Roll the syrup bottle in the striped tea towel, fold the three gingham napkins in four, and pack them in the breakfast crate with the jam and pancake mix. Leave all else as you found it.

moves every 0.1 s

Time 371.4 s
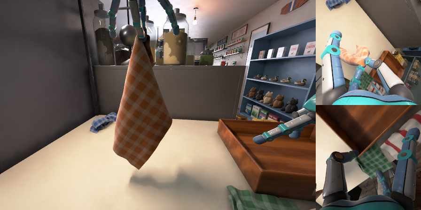C517 R577537302503596526487526404060t500464623i592500612m500537623r404500609e635466252 L495481332508579561511438578000t500496621i576500622m500488626r425500622e424415280 E509517

hold
hold
hold
hold
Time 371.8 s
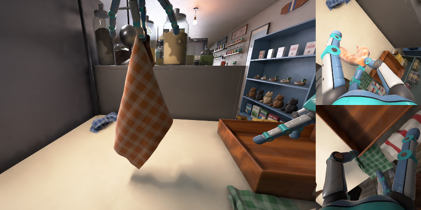C517 R577537302503596526487526404060t500464623i592500612m500537623r404500609e635466252 L495481332508579561511438578000t500496621i576500622m500488626r425500622e424415280 E509517

hold
hold
hold
hold
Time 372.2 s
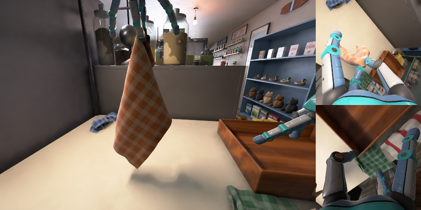C517 R577537302503596526487526404060t500464623i592500612m500537623r404500609e635466252 L495481332508579561511438578000t500496621i576500622m500488626r425500622e424415280 E509517

hold
hold
hold
hold
hold
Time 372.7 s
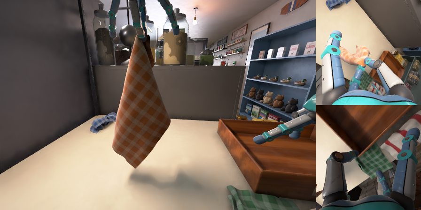C517 R577537302503596526487526404060t500464623i592500612m500537623r404500609e635466252 L495481332508579561511438578000t500496621i576500622m500488626r425500622e424415280 E509517

R495497500502501503500t500507500m500493500 L499498499500506504500
R491495500504502507500t500512500m500488500 L499498500500512508500
R489494500505503508500t500512500 L499498501500514509500
R489494500505503508500t500505500m500494500 L499498501500514509500
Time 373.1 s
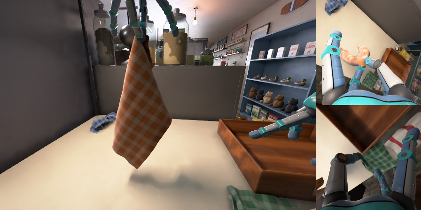C517 R574536302497595530482529406042t500473623i592500612m500528623r404500609e636466250 L495481333509580560527440576000t500496621i576500622m500488626r425500622e423416280 E509517

R489494501505503508500t500504499i503500497m500493498r501500500 L499498501501514509500
R490494501506503508500t500503500i504500496m500497500r500500499 L499498501501514510500
R490495500506503508500t500503499m500496499 L499498500500514510500
R489495500505503508500t500507498i502500498m500491497r500500499 L499498500500514510500e499500500
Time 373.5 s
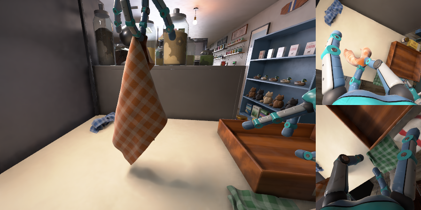C517 R569534303487591538474534410032t500478623i592500612m500523622r407500611e638468248 L495481333510581558551446567000t500496621i576500622m500488626r425500622e422417281 E509517

R489495500505503508500t500501500i504500496m500499500r497500497 L498498500500514509500
R489495500505503508500t500504499i503500497m500494498r498500498 L499498500500514509500
R490495501505503508500t500497502i505500496m500503503r495500496 L499498500500514509500
R491495501505502508500t500502499i504500496m500497499r496500497 L499498501500514510500
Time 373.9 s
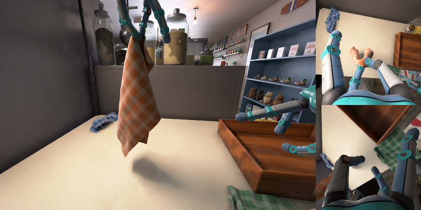C517 R564532303478587545466537413024t500481622i592500612m500518621r408500612e639470247 L494481334511583555570454555000t500496621i576500622m500488626r425500622e421418282 E509517

R490495500505502508500t500497501i502500498m500503502r498500498 L499498501500514510500
R490496500505503508500i503500497r497500497 L499499500500514510500
R490496500505503508500t500498501r498500498 L499499500501514509500
R490496500505503508500i506500495 L499498500501514509500
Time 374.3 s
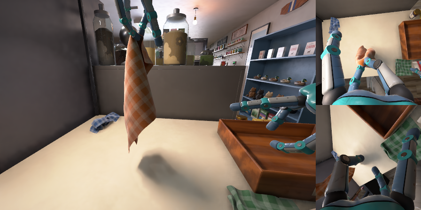C517 R560530304470580552458538417029t500478623i592500612m500521623r405500609e640473245 L494481334510584553586466538000t500496621i576500622m500488626r425500622e421419283 E509517

R490495501506503508500i503500497 L499498500500514510500e501499500
R490496500505503508500i503500497 L499498500500514510500
R491497500505503508500i502500498 L499498500500514510500
R491497500505503507500i503500497 L499499500500514509500
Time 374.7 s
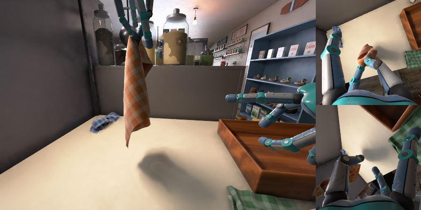C517 R556529305464572559450539423029t500479623i593500611m500521623r404500609e640477245 L494480334508586551596480519000t500496621i576500622m500488626r425500622e421419283 E509517

R490497500505502507500 L499499501500514509500
R490496500505502508500 L499498501500514510500
R491497500504502509500 L499498500501514510500
R492497501503501509500 L499498499502514509500
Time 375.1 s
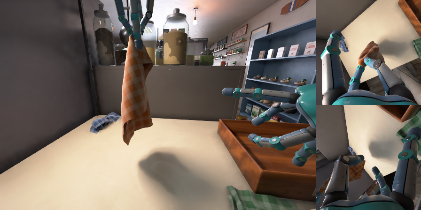C517 R551528305458563565443537427029t500479623i593500611m500521623r404500609e641483244 L493480335506587550600494498000t500496621i576500622m500488626r425500622e422420284 E509517

R491497501503501509500 L498499499503515509500
R491497501503501509500 L498499500503514508500
R491497501502500509500 L499499500502514508500
R492498501502500509500 L500498500502514509500
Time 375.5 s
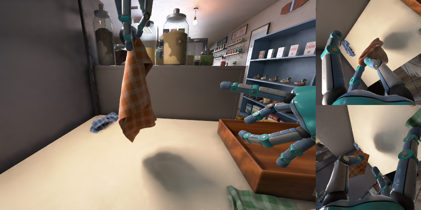C517 R547527306450555567438532428029t500479623i593500611m500521623r404500609e641489242 L493481335506586551597506477000t500496621i576500622m500488626r425500622e421421284 E509517

R492498501502500509500 L499498500503514509500e501498498
R492497501502501509500 L499499499503515509500
R492496501503501509500 L499499499502514509500
R491498501503500509500 L499499500502514509500
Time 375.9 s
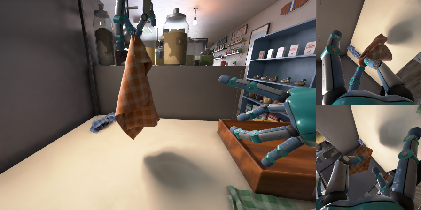C517 R544526307444545569433525430029t500479623i593500611m500521623r404500609e640495241 L492480336506585553588520457000t500496621i576500622m500488626r425500622e421420284 E509517

R492498502502500509500 L499498500503514509500
R492498501502501509500 L498498500503514509500
R491497501502501509500 L498498500502514509500
R492498501502501509500 L499499499502514509500
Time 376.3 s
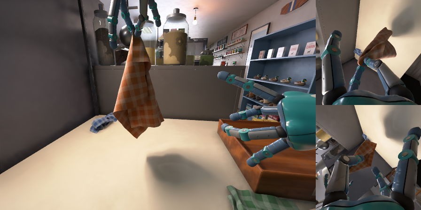C517 R540525308439536571430518431029t500479623i593500611m500521623r404500609e638504239 L492480336506584554574533441000t500496621i576500622m500488626r425500622e420421284 E509517

R492498502503500509500 L499499500503515509500
R493498502503500509500 L499499500502515509500
R492498501502500509500 L499499499502514509500
R492498501502501509500 L499499499503514508500e499498498
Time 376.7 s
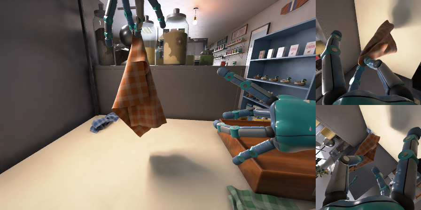C517 R537525309435525572428511432029t500479623i593500611m500521623r404500609e636512236 L492480336506583555554544428000t500496621i576500622m500488626r425500622e420421285 E509517

R492498502502501509500 L499499499503514508500
R493498502502501509500 L498498500502514509500
R493499502502500509500 L498498500502514509500
R493499501502500508500 L499499500502513508500
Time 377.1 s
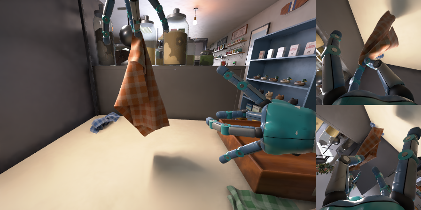C517 R534524310433514573426503432029t500479623i593500611m500521623r404500609e631522233 L491480337507582557532552421000t500496621i576500622m500488626r425500622e419421284 E509517

R496499500502501505500 L500499499502508505500
L500498499501503502500
L500498499
R499498500
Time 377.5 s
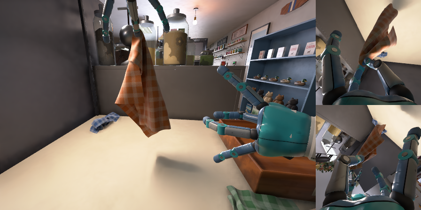C517 R533524310433510574426500433029t500479623i593500611m500521623r404500609e629526231 L491480337508582557523554419000t500496621i576500622m500488626r425500622e418421284 E509517

hold
hold
hold
hold
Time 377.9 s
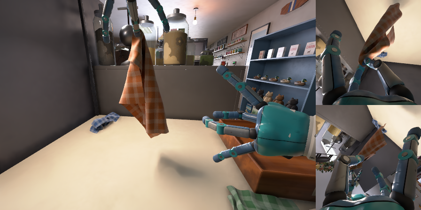C517 R532524310433510574426500433029t500479623i593500611m500521623r404500609e629526231 L491480337508582557523554419000t500496621i576500622m500488626r425500622e418421284 E509517

hold
hold
hold
hold
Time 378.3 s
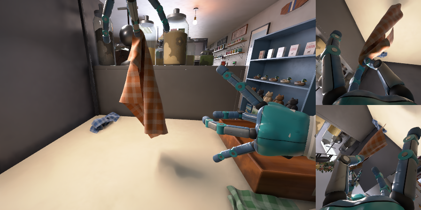C517 R532524310433510574426500433029t500479623i593500611m500521623r404500609e629526231 L491480337508582557523554419000t500496621i576500622m500488626r425500622e418421284 E509517

hold
hold
hold
hold
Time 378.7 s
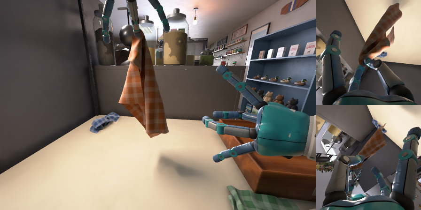C517 R532524310433510574426500433029t500479623i593500611m500521623r404500609e629526231 L491480337508582557523554419000t500496621i576500622m500488626r425500622e418421284 E509517

hold
hold
hold
hold
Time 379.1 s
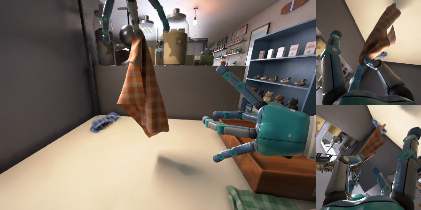C517 R532524310433510574426500433029t500479623i593500611m500521623r404500609e629526231 L491480337508582557523554419000t500496621i576500622m500488626r425500622e418421284 E509517

hold
hold
hold
hold
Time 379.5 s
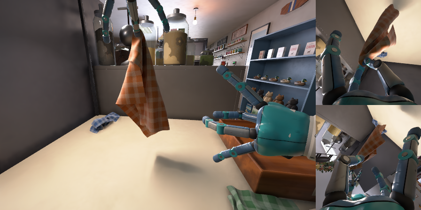C517 R532524310433510574426500433029t500479623i593500611m500521623r404500609e629526231 L491480337508582557523554419000t500496621i576500622m500488626r425500622e418421284 E509517

hold
R488496502503501498500
R475494504507502495500
R469493506508503494500
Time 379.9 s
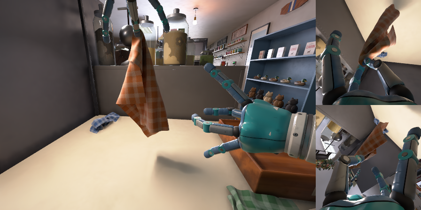C517 R526523312435508576425508435029t500479623i593500611m500521623r404500609e624529235 L491480337508582557523554419000t500496621i576500622m500488626r425500622e418421284 E509517

R471493506508503494500
R473493506508503494500
R474494506508504495500
R476495506508504495500
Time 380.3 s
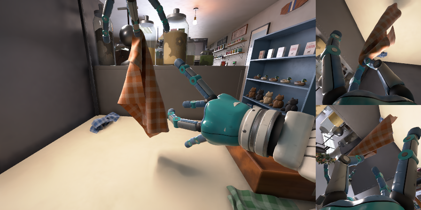C517 R514521315440504580422521441029t500479623i593500611m500521623r404500609e612535242 L491480337508582557523554419000t500496621i576500622m500488626r425500622e418421284 E509517

R477495506508503494500
R480496506508503494500
R481496506507503495500
R482497506504502497500
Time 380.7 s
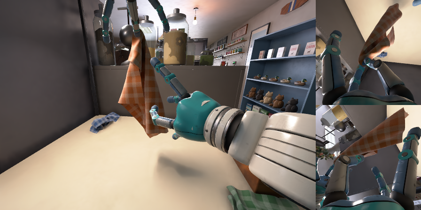C517 R506519318444500583422534447029t500479623i593500611m500521623r404500609e601538246 L491480337508582557523554419000t500496621i576500622m500488626r425500622e418421284 E509517

R483497506
R485497507
R486497507
R487498507500500500500
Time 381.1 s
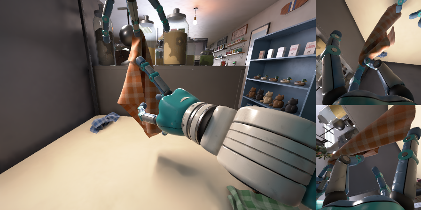C517 R499519321444500583422534447029t500479623i593500611m500521623r404500609e595538250 L491480337508582557523554419000t500496621i576500622m500488626r425500622e418421284 E509517

R488498507
R490497507
R492498507
R495498504
